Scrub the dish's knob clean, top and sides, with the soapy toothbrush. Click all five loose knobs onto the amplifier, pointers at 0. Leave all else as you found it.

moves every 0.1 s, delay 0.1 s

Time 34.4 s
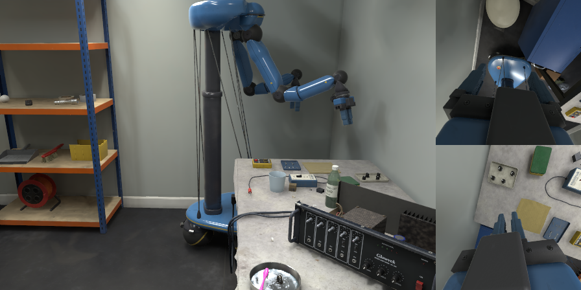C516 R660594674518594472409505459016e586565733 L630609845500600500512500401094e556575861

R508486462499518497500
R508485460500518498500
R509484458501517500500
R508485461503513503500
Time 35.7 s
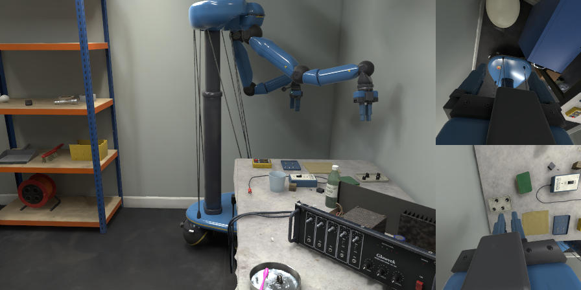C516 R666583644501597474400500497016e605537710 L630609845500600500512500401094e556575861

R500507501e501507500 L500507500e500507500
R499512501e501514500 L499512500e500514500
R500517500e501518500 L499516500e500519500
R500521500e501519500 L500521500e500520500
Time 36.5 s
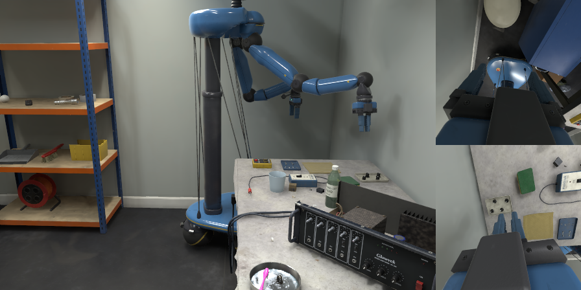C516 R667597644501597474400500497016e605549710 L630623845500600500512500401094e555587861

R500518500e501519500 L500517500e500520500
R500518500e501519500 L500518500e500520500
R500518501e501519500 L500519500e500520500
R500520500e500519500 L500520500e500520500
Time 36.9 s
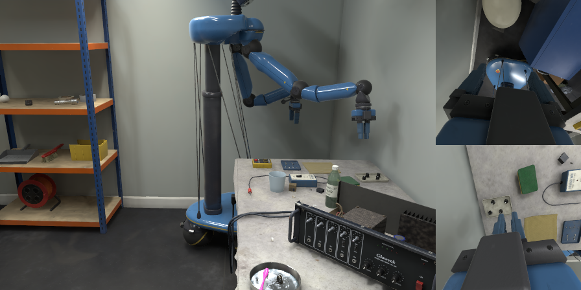C516 R667605644501597474400500497016e605558710 L630630845500600500512500401094e555596861

R500519500e501519500 L499519501e500520500
R499519500e500519500 L499519501e500520500
R499518500e500519500 L500519500e500519500
R499518500e501519500 L500518500e501519500
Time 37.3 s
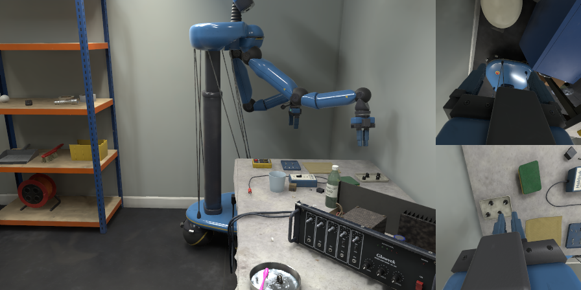C516 R667613644501597474400500497016e605566710 L630639845500600500512500401094e555605861

R500519500e501519500 L500518500e500520500
R500519500e501519500 L500519500e500520500
R500519501e501519500 L500519500e500520500
R500518501e501519500 L500518500e500520500
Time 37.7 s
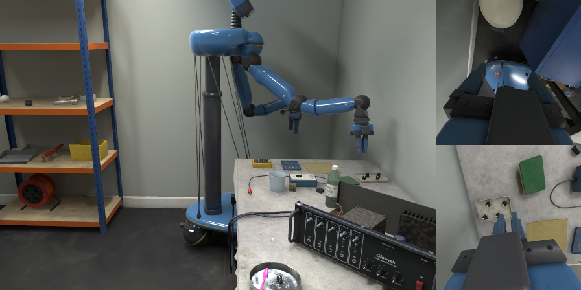C516 R666623644501597474400500497016e605575710 L630649845500600500512500401094e555613861

R500519500e501519500 L500519500e500520500
R500520500e501519500 L500520500e500520500
R499519500e500519500 L500519500e500520500
R499517500e501519500 L500517500e500519500
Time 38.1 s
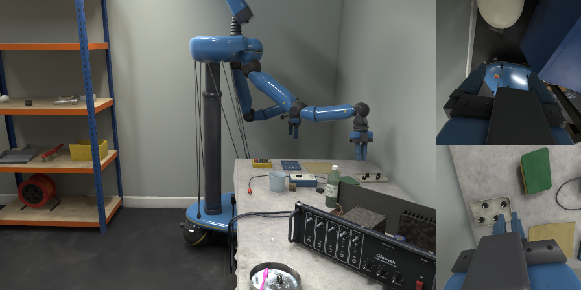C516 R667631644501597474400500497016e605584710 L630656845500600500512500401094e555622861

R500514500e501518499 L499515500e501519500
R500510500e501515499 L499510500e502516500
R500505500e501508500 L500505500e501509500
hold
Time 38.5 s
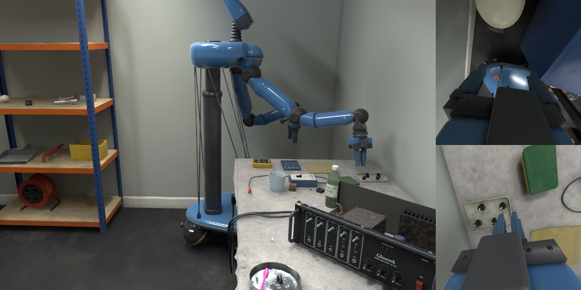C516 R666639644501597474400500497016e605592710 L630664845500600500512500401094e556630861

hold
hold
R499502501
R498512503500501501500
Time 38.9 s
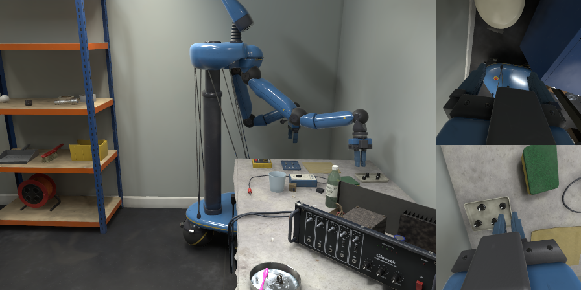C516 R666639644501597474400500497016e605592710 L630664845500600500512500401094e556631861

R497522505500502501500
R497527505
R498525502
R499519500
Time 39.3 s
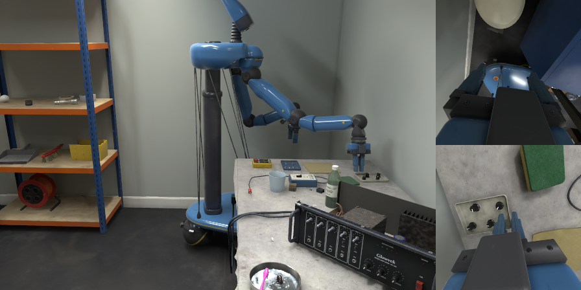C516 R666645645500597474400500499016e604595711 L630664845500600500512500401094e556631861

R499513500
R500506500
hold
hold
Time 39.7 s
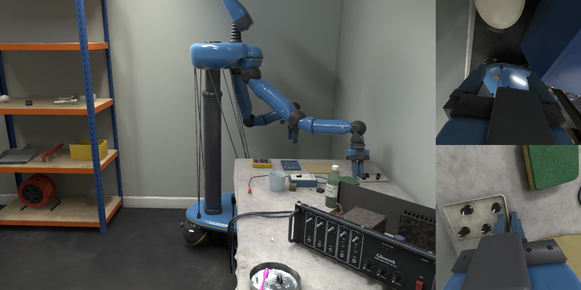C516 R665653645500597474400499499016e604595712 L630664845500600500512500401094e556631861

R500500500500500500484
hold
hold
hold
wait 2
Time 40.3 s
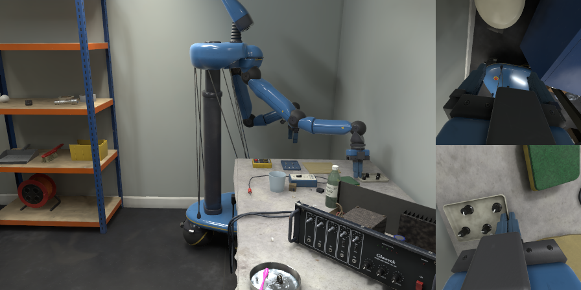C516 R665653645500597474400499499002e604595711 L630664845500600500512500401094e556631861

hold
hold
R499498500 L500498500
R499493500e500494500 L500493500e500494500
R500486500e500486500 L500486500e500486500
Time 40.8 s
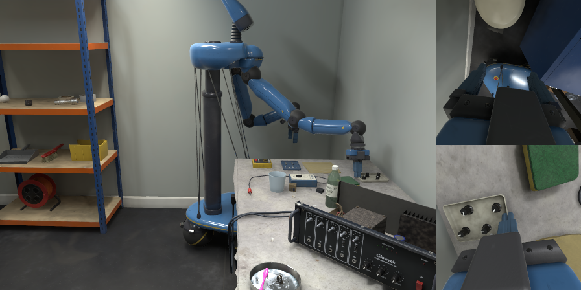C516 R665653645500597474400499499001e604595712 L630664845500600500512500401094e556631861

R500480500e500481500 L500481500e500481500
R500476501e500480500 L499476500e501480500
R500474501e500480500 L499474500e501480500
R500477500e500479500 L500478500e500479500
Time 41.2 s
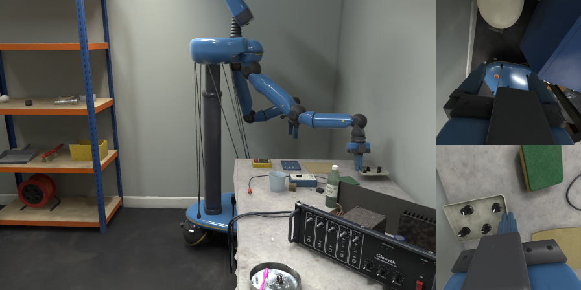C516 R665643646500597474400500499001e604588712 L630654845500600500512500401094e556623861

R499480500e500480500 L500481501e500479500
R499479500e500480500 L500479501e500480500
R500479500e500479500 L499479500e500479500
R500480500e500479500 L499480500e500480500
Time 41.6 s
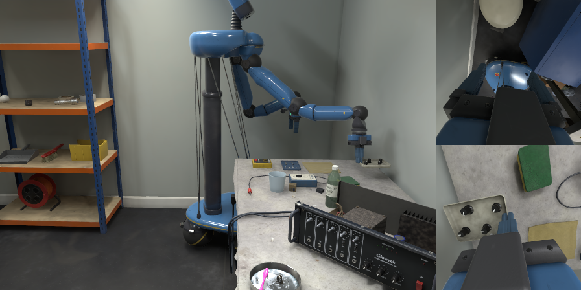C516 R665633645500597474400499499001e604579712 L630644845500600500512500401094e556614861

R500479500e500480500 L499480500e500480500
R500479500e500480500 L500480500e500480500
R500480500e500481500 L500481500e500480500
R500480500e500481500 L500480500e500480500
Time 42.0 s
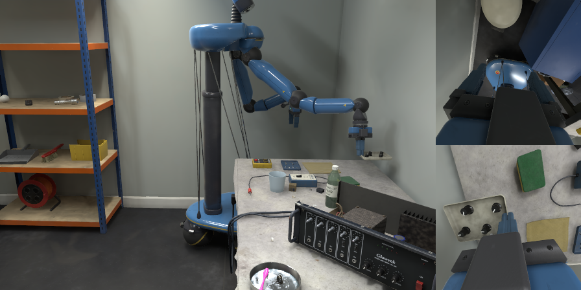C516 R665624645500597474400499499001e604569711 L630636845500600500512500401094e556605861

R500483500e500480500 L500483500e499480500
R499489501e500483500 L500489500e498483501
hold
R500499500
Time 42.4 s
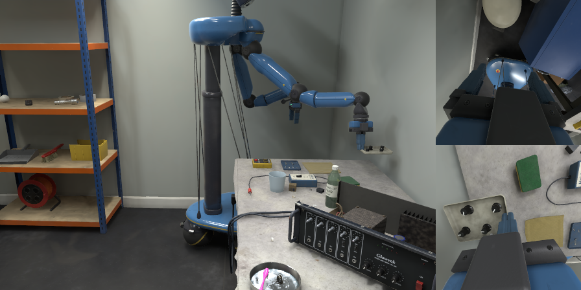C516 R665618646500597474400499499001e604561712 L630630845500600500512500401094e556596861

hold
hold
hold
R501500512
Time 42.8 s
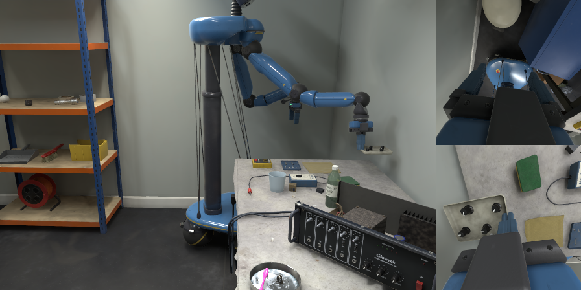C516 R665619646500597474400499499001e604561712 L630630845500600500512500401094e556596861

R504502525
R506504538500501500500
R506505546500502500500
R505506550500502500500
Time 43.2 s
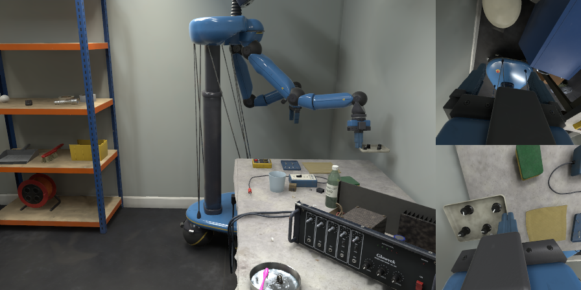C516 R667620658500597474400500500001e602567718 L630630845500600500512500401094e556596861

R505505549500503500500
R504506550500504500500
R503506550500505500500
R502506550500505500500
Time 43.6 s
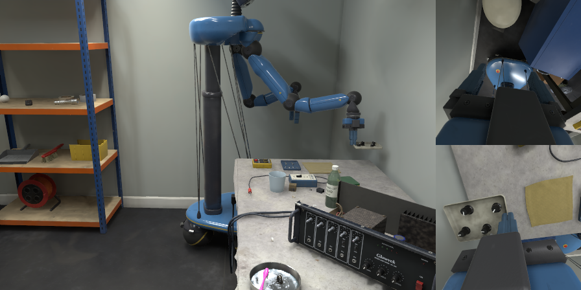C516 R669622678499596474400500504001e600576730 L630630845500600500512500401094e556596861

R502505549501506500500
R502505549501506500500
R501505550500506500500
R501506550500506500500
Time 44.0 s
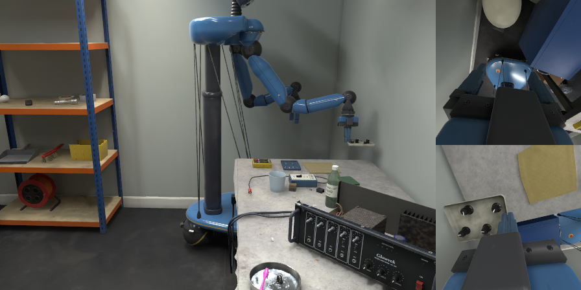C516 R669625703496597474401500514001e597581741 L630630845500600500512500401094e556596861

R501505549500507500500
R501505550500507500500
R502505550501507500500
R502504550501507500500
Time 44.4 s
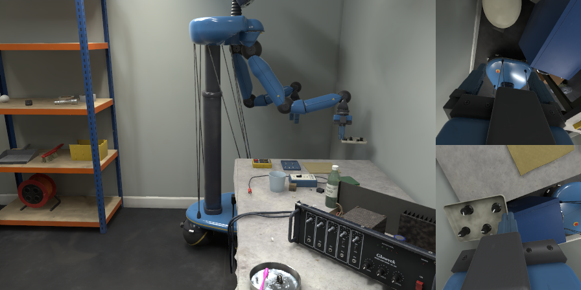C516 R669628725493596474403500525001e595584750 L630630845500600500512500401094e556596861

R502504550500507500500
R503504550500507499500
R504504550501507500500
R504503549501507500500
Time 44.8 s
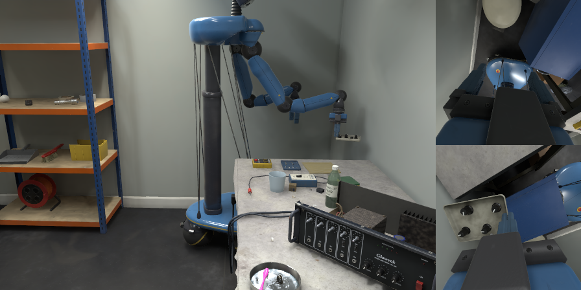C516 R670630744491596475406500534001e596584759 L630630845500600500512500401094e556596861

R504502550500507500500
R504502550500507500500
R504502550500507499500
R503501550500507499500
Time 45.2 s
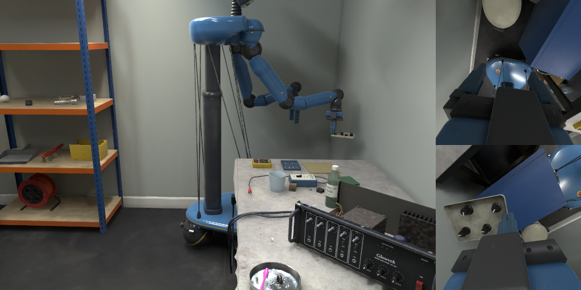C516 R672631769488596476411500545001e600581768 L630630845500600500512500401094e556596861

R503501550501506500500
R501501550501505500500
R500500549500504500500
R499500541
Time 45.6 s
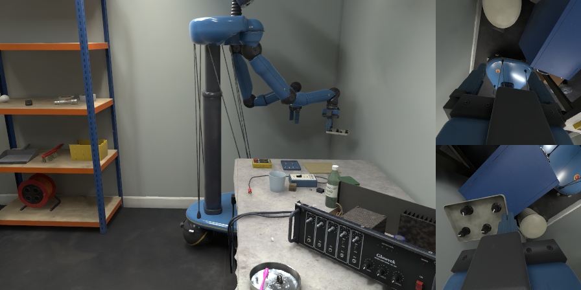C516 R672632792486596477415500553001e604576778 L630630845500600500512500401094e556596861

R499499531501501499500
R498499522
R499499514
R500500507500500500500
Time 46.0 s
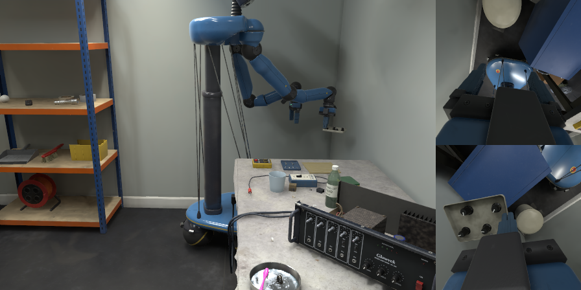C516 R671632804486597478416500554001e606571785 L630630845500600500512500401094e556596861

hold
hold
hold
R499499499
B497500500
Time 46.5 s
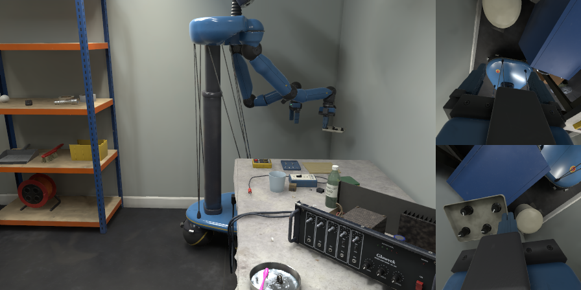C516 R672632806486597478416500554001e607570786 L630630845500600500512500401094e556596861

B493499501
B489499502
B484498502
B479498502
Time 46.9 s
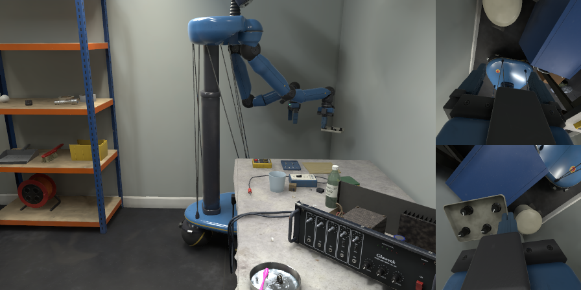C516 R668632805486597478416500554001e604571785 L627630845500600500512500401094e553596861

B474497503
B471497504
B467497504
L499499500 B462496504
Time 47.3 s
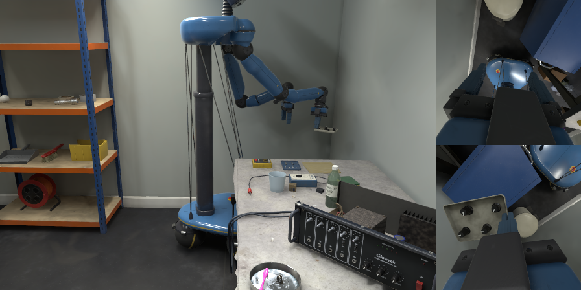C516 R656632804486597478415500553001e594571784 L614630843500600500513500401094e542596858

B458496505
B455495506
B452495506
B448494506
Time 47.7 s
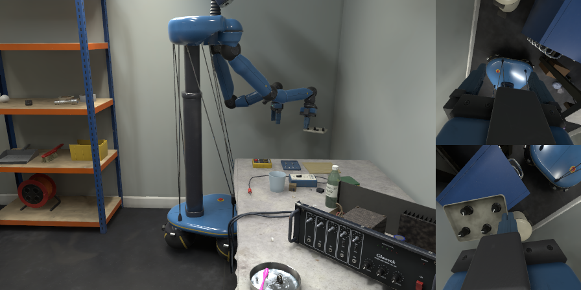C516 R638632802487597478414500552001e576571781 L595630840500600500515500401094e523596855

B445494507
B442494507
B439494507
B436493508
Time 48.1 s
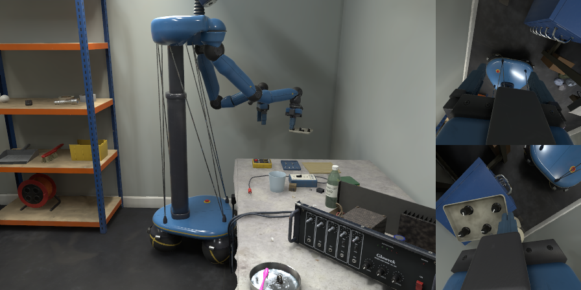C516 R613632799487597477413500550001e553571776 L570630836500600500517500401094e498596849

B434493509
B432493508
B431492508
B430492509
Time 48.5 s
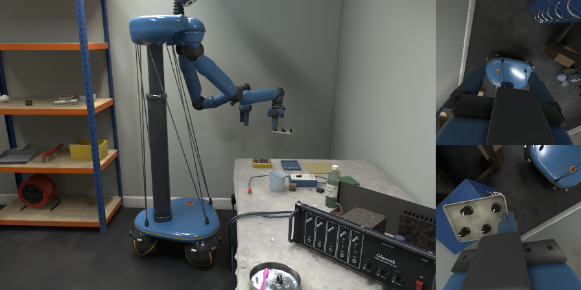C516 R584632794488597477412500548001e525571771 L540630831500600500519500402094e469596842

B429492509
B428492509
B427492509
B426492509
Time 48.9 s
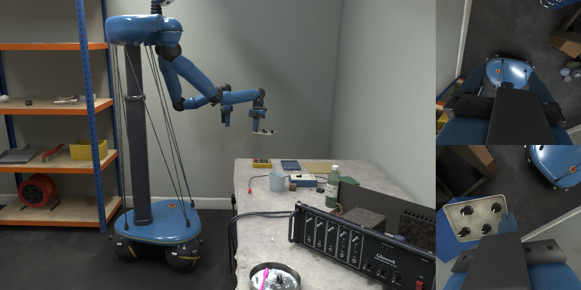C516 R554632789489597477411500545001e495571763 L508630824500600500522500403094e437596833

B427492508
B428492509
B429493509
B430493509
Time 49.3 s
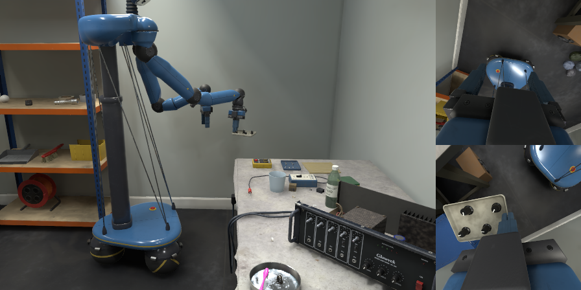C516 R522632782489597476410500543001e464571755 L476629816500600500525500403094e404596823

B430492508
B432492508
B434493508
B436493508
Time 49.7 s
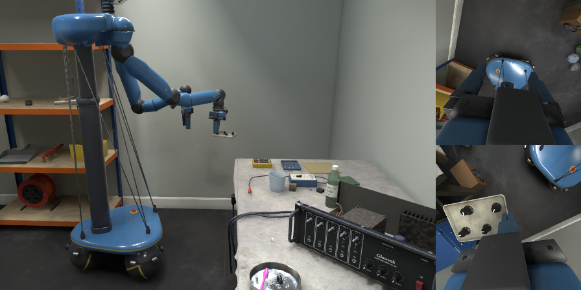C516 R496632776490597476409500541001e435571746 L449630808500600500527500404094e373596813

B439493508
B442494507
B444495507
B447495506
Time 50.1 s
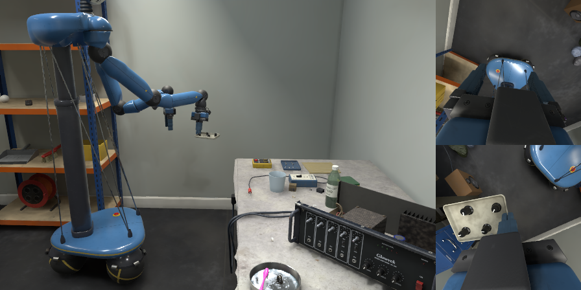C516 R470632769490597476408500539001e410571738 L422629800500600500529500404094e346596803

B450494506
B454495506
B458495506
B462496505
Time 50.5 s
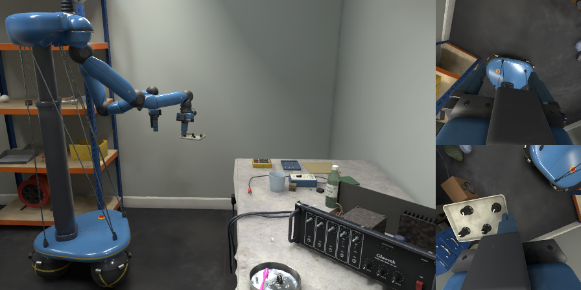C516 R446632762491597476407500537001e389571731 L398629793500600500531500405094e325596795

B465496504
B470497503
B474498503
B478498503
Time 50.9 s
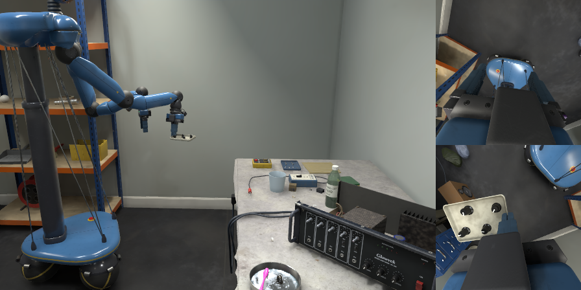C516 R433632758491597476407500535001e375571725 L384629788500600500533500405094e309596788

B483498502
B488498501
B492499501
hold
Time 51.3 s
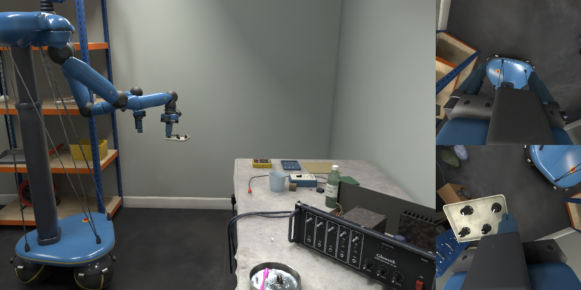C516 R426632756491597476406501535001e368571723 L377629785500600500533500406094e302596785

hold
hold
hold
hold
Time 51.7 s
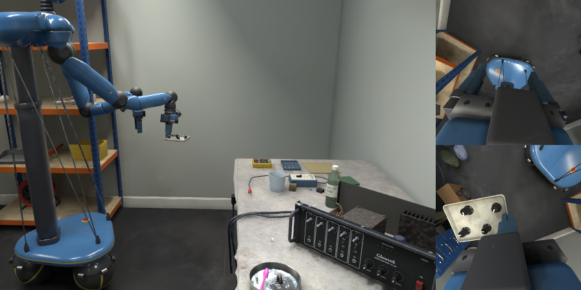C516 R426632756491597476406500535001e367571722 L377630785500600500533500406094e301596785

hold
hold
B500497501
B500494501
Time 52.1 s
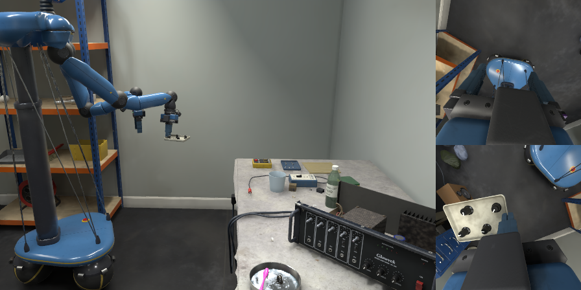C516 R426632756491597476406500535001e367571722 L377629785500600500533500406094e301596785

B499490502
B498487502
B498484503
B498481504
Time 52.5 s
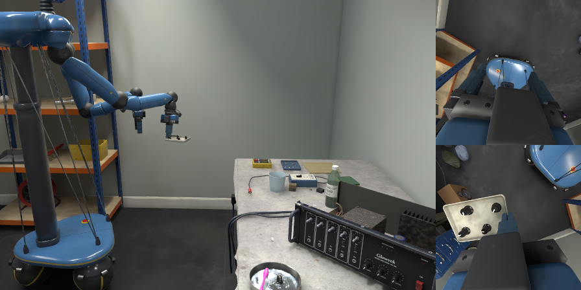C516 R427632752491597475406500534001e368571719 L378630781500600500534500406094e302596781

B498478505
B497475505
B497472505
B497469506
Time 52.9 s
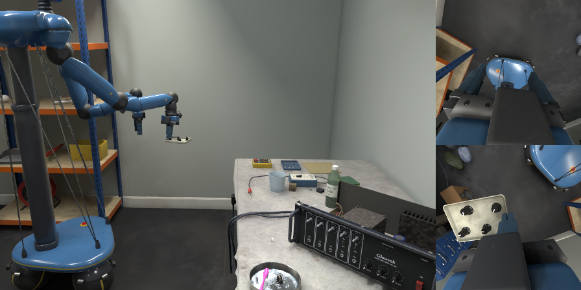C516 R429632744492597475406500533001e370571711 L379630773500600500535500406094e303596772

B496466507
B496463507
B496460508
B496458508
